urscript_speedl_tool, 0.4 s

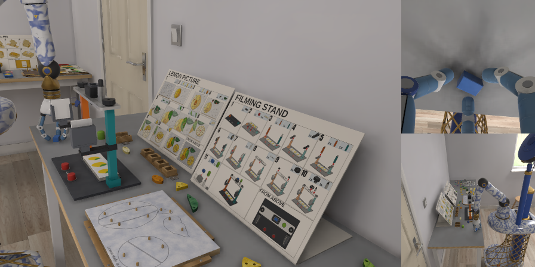R -536 454 1207, 0 100 0, 15 0 -99, 43, tips 0 -30 147, 26 14 146, -25 15 147. Base. Camera 476, 1 33 94, 100 -4 0

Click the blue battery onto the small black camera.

speedl(in_tool([0.000, 0.000, 0.000, 0.00, 0.00, 0.00]), a=5)
rq_move(205)
set_thumb([0.000, 0.021, 0.000])
set_index([-0.015, -0.008, 0.002])
set_middle([0.016, -0.009, 0.000])
set_base([0.000, 0.000, 0.000])
